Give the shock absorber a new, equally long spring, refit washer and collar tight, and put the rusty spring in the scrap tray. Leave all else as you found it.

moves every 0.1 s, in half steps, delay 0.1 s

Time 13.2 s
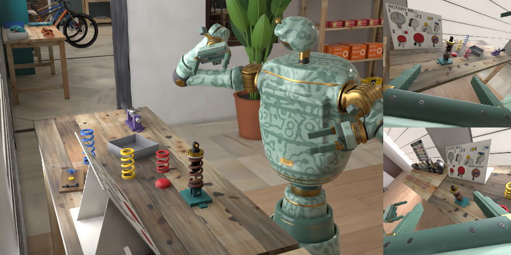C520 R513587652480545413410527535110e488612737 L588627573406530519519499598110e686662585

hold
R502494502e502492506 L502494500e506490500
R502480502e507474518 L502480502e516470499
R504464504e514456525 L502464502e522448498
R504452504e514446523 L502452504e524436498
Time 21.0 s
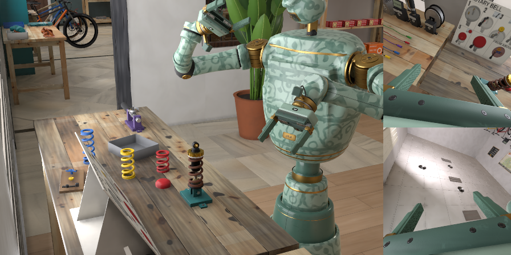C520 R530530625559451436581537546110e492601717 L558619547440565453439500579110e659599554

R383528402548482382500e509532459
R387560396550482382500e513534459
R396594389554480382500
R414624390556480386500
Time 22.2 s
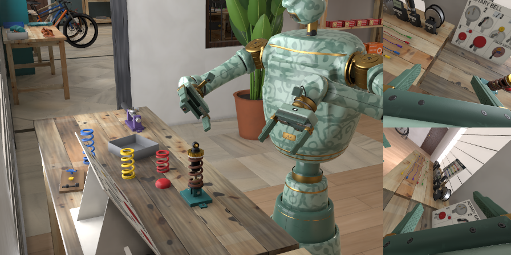C520 R503612570511526404433431473110e503617690 L558619547440565453439500579110e659599554

R545590513565484483500e509472453
R528568522562484498500e509464453
R512546529555484508500e509460455
R500532536551484515500e507458459
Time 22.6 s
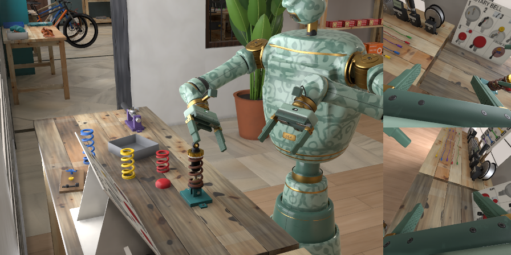C520 R512630572526564428432459439110e505610681 L558619547440565453439500579110e659600554

R493518539547486519500e509456461
R487510539544486521500e511458463
R483500539539486519500e512458465
R481494539535486520500e510460471
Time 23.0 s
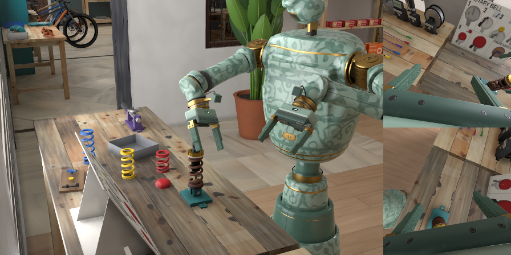C520 R511634580523587456444475421110e507602673 L558619547440565454439500579110e659600554

R479488538533488520500e512462473
R478484536529488518500e512466475
R478482534527490516500e512468477
R478482530523490516500e511472481
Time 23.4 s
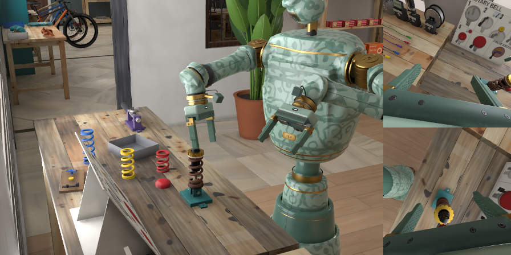C520 R508632587515596476453486413110e509596670 L558619547440565454439500579110e659599554

R480480525521492515500e511474483
R481480521517492513500e509478485
R483482519515494511500e509482485
R487484517513494511500
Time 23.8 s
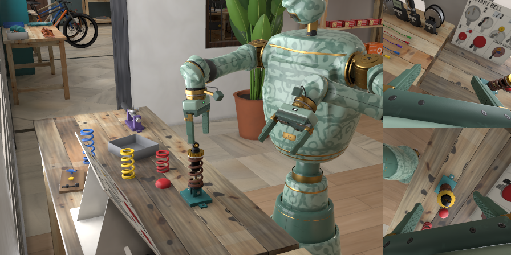C520 R503628593505600493460496408110e511590666 L558619547440565454439500579110e659600554

R491486513511496507500
R493490509506498506500
R496494504
R498498504502498502500
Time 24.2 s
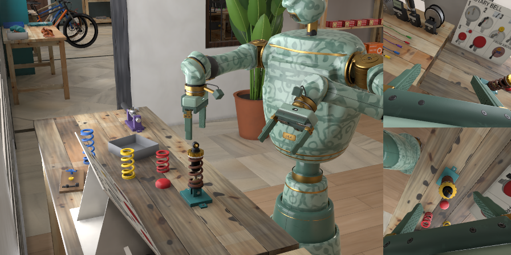C520 R501626595500600500463500407110e512588665 L558619547440565454439500579110e659600554

R500498502
R502498500500500500500
hold
R500500502500500500460
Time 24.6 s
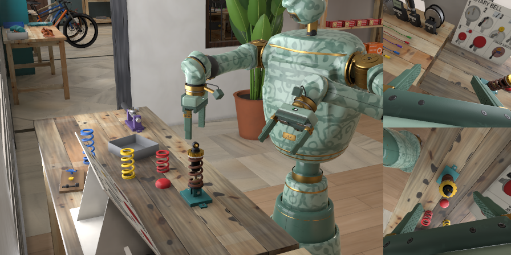C520 R501626595500600500463500407110e512587665 L558619547440565454439500579110e659600554

R500510500500500500460
R502522498500500500460
R504538498
R506548498
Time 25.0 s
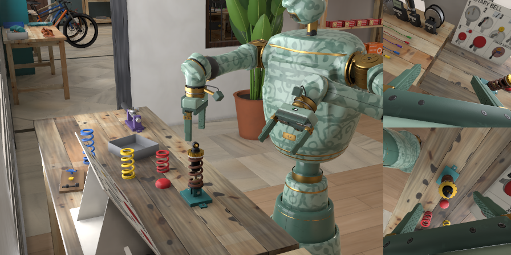C520 R501629595500600500463500407110e513590664 L558619547440565454439500579110e659600554

R504548498498500500467
R502542498
R500534500
R502528500
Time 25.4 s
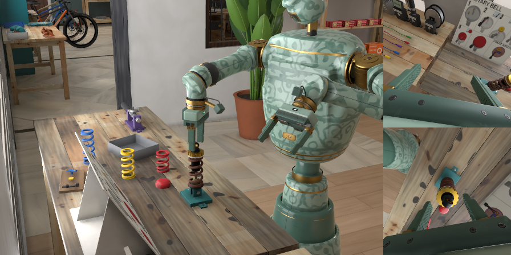C520 R501639594500600500463500407068e513596665 L558619547440565454439500579110e659600554

R502522500
R500516500
R500510502
hold
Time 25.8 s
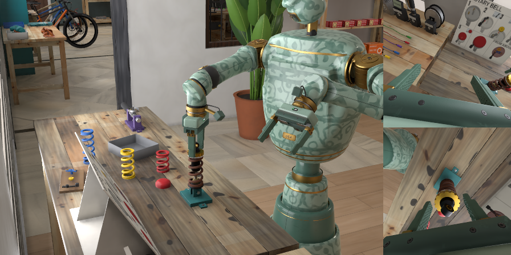C520 R501644594500600500463500407068e513598665 L558619547440565454439500579110e659600554

hold
R502498500500500500476
hold
hold
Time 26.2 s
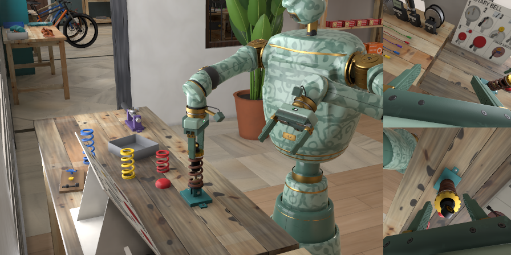C520 R501644594500600500463500407053e513598665 L558619547440565454439500579110e659600554

hold
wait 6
R500496502500474500500
R500496502502444500500
R498496502502416500500
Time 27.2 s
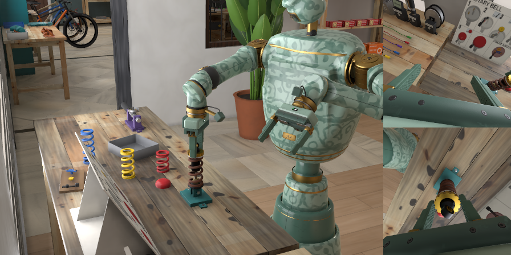C520 R501644594500600500475500403052e513599665 L558619547440565454439500579110e659600554

R498496502502402500500
R498496500504396500500
R500496500504392500500
R500496498504392502500
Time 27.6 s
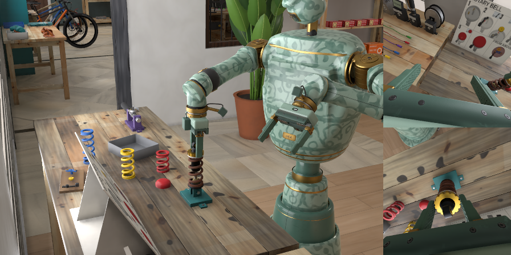C520 R501644595501600499545499411052e514600665 L558619547440565454439500579110e659600554

R500496498502392502500
R500496498502394502500
R500496496502390502500
R502496496502392502500
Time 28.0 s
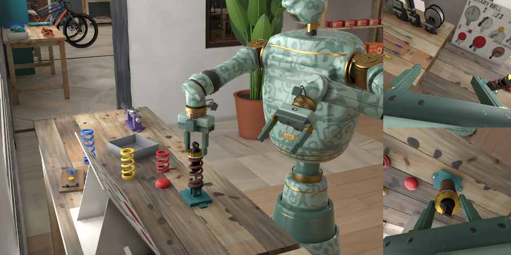C520 R501644595501600500595499469052e515602665 L558619547440565454439500579110e659600554

R502496496502394502500
R504496496500394502500
R504496496500392500500
R506496496500392500500
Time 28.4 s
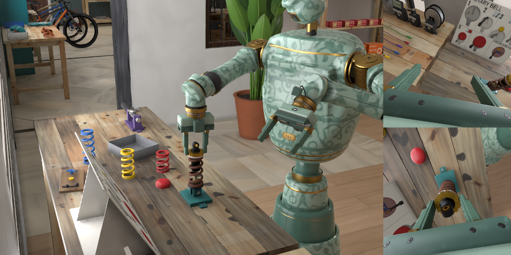C520 R501644595500600500589500545052e516603664 L558619547440565454439500579110e659600554

R506496496500392500500
R508496495502392498500
R508496497502394498500
R508496497502392498500
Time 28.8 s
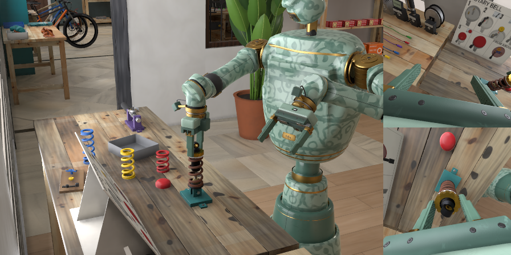C520 R500644595499600500530500595052e517604664 L558619547440565454439500579110e659600554

R508496499502392498500
R508496499504392498500
R508496499504392498500
R508496501504394500500
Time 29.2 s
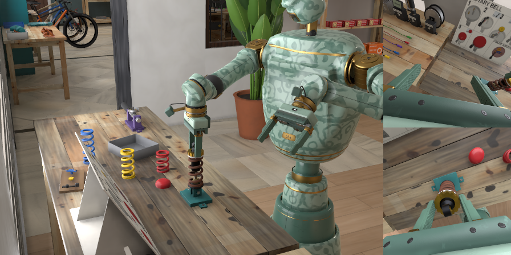C520 R500644594499600499462501593052e517605664 L558619547440565454439500579110e659600554

R508496501504392500500
R506496502506392500500
R506496502504396502500
R506496504504410502500
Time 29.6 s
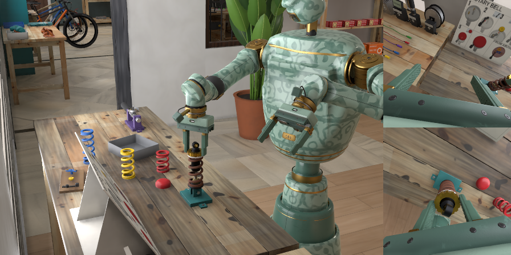C520 R501644594501600499404501530052e519606663 L558619547440565454439500579110e659600554

R504496504502430502510
R504496504502458502509
R502496502502490502500
R500498500500524500500
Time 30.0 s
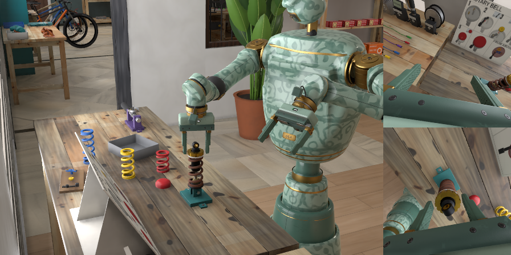C520 R501643595500600500401500488061e519606662 L558619547440565454439500579110e659600554

R500500500500554500500
R500500502498580500500
R502498502498596500500
R500498502498604500500
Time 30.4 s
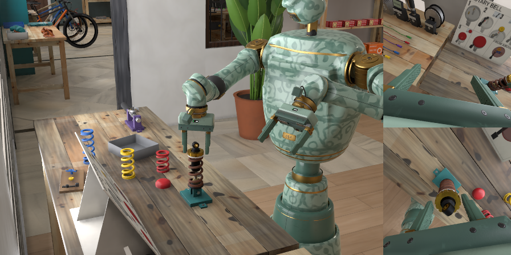C520 R501643595500600500405500532061e518606663 L558619547440565454439500579110e659600554

R500498500498606500500e502500498
R500500500498606500500
R502500502498606500500
R500498502500606502500
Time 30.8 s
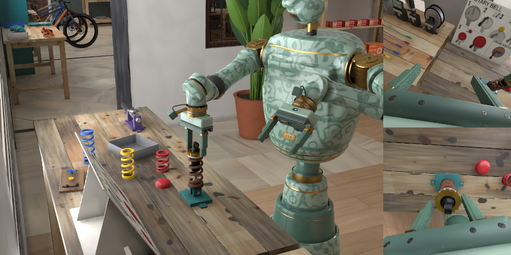C520 R501643594500600499455501589061e518606663 L558619547440565454439500579110e659599554

R500498502500606500500
R500500500498608500500
R500500500498606500500
R500498502498606500500
